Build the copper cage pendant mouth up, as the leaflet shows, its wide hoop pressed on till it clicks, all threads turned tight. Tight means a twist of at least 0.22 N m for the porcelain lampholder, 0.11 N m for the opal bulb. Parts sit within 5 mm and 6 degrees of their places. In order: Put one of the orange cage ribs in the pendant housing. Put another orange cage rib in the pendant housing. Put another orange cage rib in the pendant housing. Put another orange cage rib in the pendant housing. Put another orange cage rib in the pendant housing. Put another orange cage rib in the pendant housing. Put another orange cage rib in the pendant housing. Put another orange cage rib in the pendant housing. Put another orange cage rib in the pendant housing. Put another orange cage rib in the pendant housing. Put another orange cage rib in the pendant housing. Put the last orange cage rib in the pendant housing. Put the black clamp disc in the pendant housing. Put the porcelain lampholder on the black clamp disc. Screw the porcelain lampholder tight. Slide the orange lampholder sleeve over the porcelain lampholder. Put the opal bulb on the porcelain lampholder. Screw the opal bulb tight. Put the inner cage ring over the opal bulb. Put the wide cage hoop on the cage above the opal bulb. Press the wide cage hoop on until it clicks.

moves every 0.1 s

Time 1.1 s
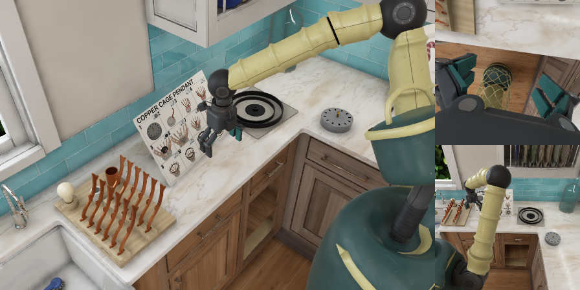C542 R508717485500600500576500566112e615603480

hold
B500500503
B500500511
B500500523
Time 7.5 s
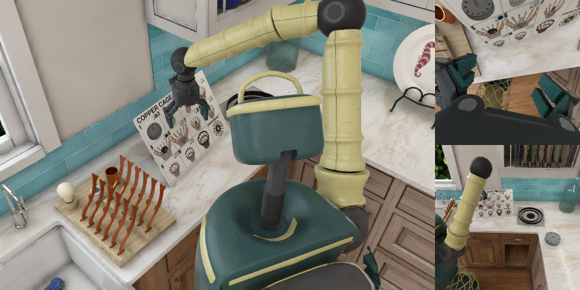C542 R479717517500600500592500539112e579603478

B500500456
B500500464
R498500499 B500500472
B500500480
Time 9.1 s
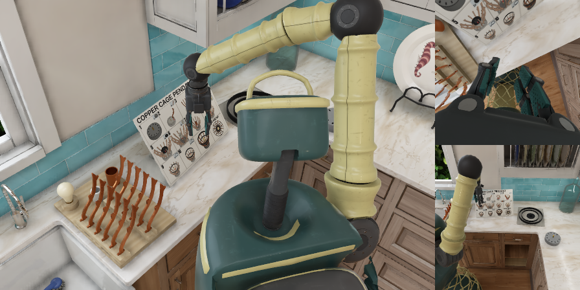C542 R487717505500600500600500507030e582598462

R465501443500517500500e465485462
R465501442500518500500e464487460
R465502442500518500500e467490466
R465504443499518501500e478497485
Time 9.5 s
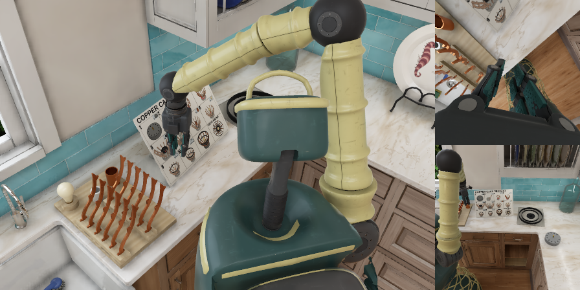C542 R473718480501600501598500480022e567592445

R465508444499519501500e483504503
R466512446499519501500e480507506
R467519450499518501500e475510510
R469527455499518501500e470513513
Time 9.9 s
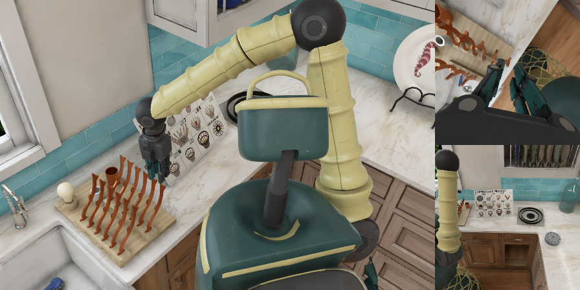C542 R459724457500600501589500454022e557594445

R476536468499516501500e467516514
R484544481499513501500e467519518
R490543491500510501500e469518515
R493537497500507501500
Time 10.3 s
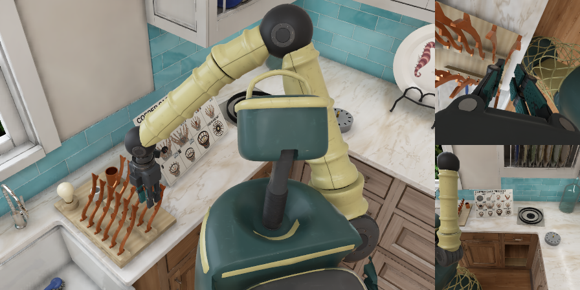C542 R453740449500600500579500439022e542601450

R495527499500505501500
R497517500
R499508501
hold
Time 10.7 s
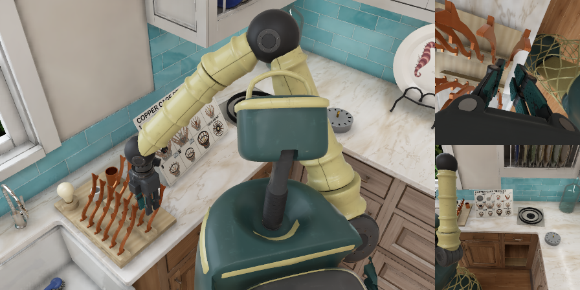C542 R452749449500600500577500436022e535604450

R500500500500500500500
hold
R500500500
R503502503499500500500
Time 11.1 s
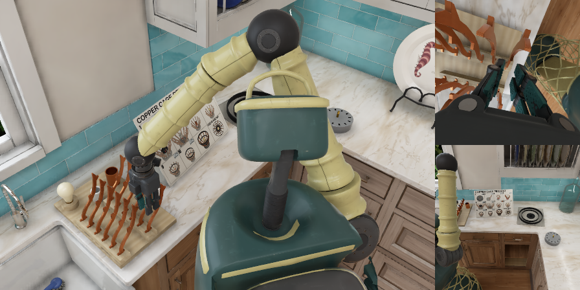C542 R452749449500600500577500436022e535604450

R507505506
R511509510499501500500
R513511512e505504511
R511509511
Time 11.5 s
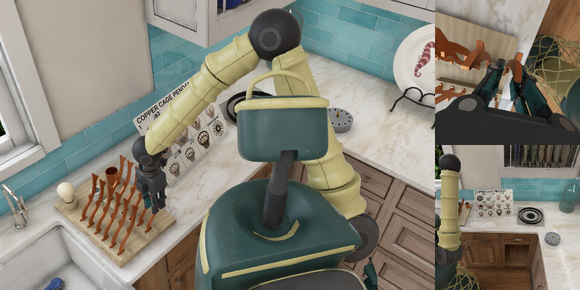C542 R456753454500600499576499435022e537605454

R507506508
R503503504
hold
hold
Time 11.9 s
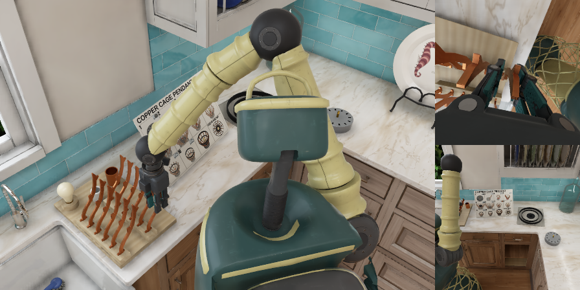C542 R458754455500600499576499435022e537606455

R501500500500500500478
hold
hold
hold
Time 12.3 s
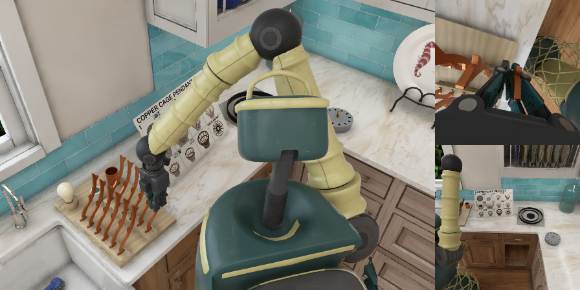C542 R458754455500600499576499435005e537606455

hold
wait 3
R499493499
R499486499
R500477500
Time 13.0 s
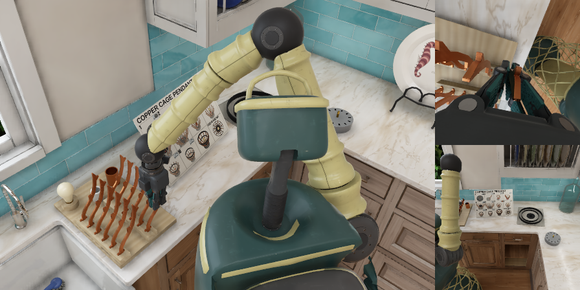C542 R458752455500600499576499435005e539604454

R500472500e521492501
R500476500e518493502
R500485500e510496500
R499492500e505498500
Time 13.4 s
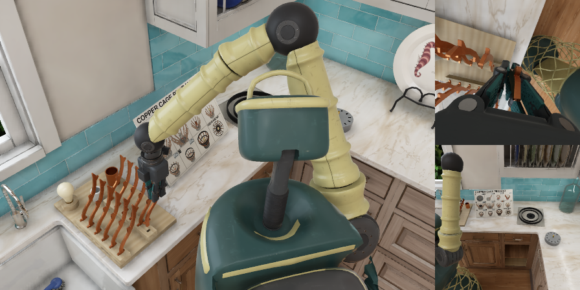C542 R458742455500600499576500435005e546601454

hold
hold
hold
hold
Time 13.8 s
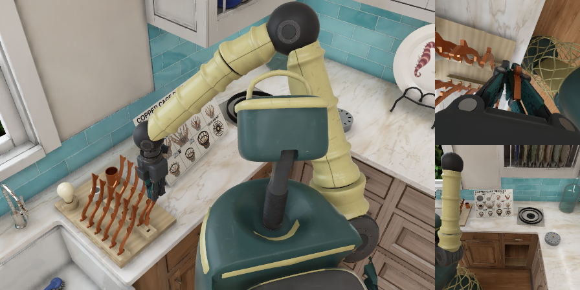C542 R458741455500600499576499435005e546601454

R506500503
R515499507
R527498514500501500500
R538498521e531494508
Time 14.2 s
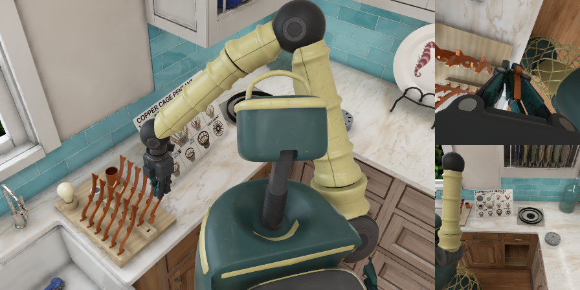C542 R462741458500600499576500435005e551600455

R547498528500502500500e540495512
R553499533e545495512
R555499536501502499500e547497511
R555498536501503499500e547498509
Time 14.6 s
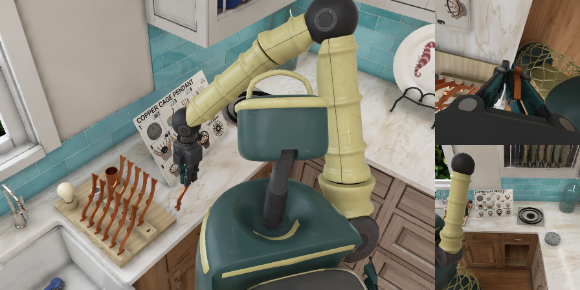C542 R485740473499600499574500433005e571598461

R555498537e547500507
R555499538501502498500e547501506
R555500538501502498500e546503505
R555499538501502499500e546504503
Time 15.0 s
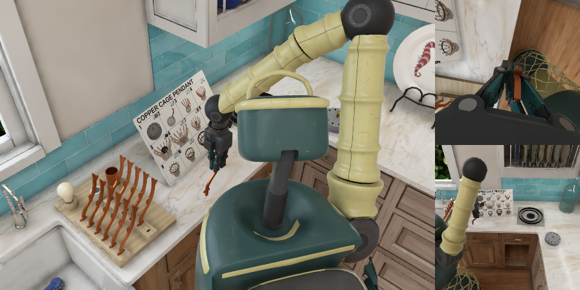C542 R509740490500600500572500430005e592599465

R555499538501503499500e546505502
R555499538e545507502
R555499539501502498500e543509501
R555499539501503498500e542510499
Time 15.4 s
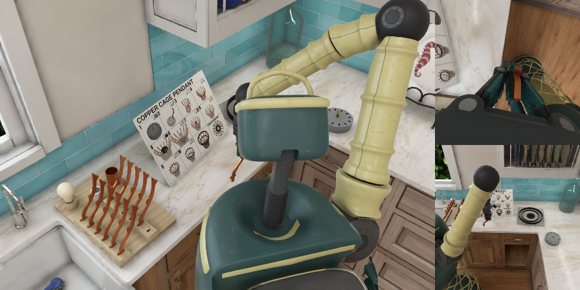C542 R532740507500600500569500428005e614603467

R553499539e540511499
R553498540501502498500e538512499
R554499540501502498500e536513498
R554499540501502499500e534514498
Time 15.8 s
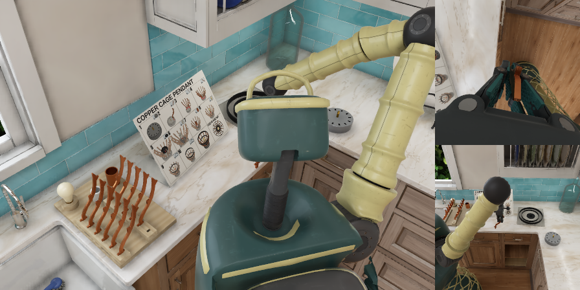C542 R552740522501600500567500426005e632609467

R554499539501503499500e532514498
R554499539e530515499
R554499540501502498500e528516500
R554499541501503498500e525516501
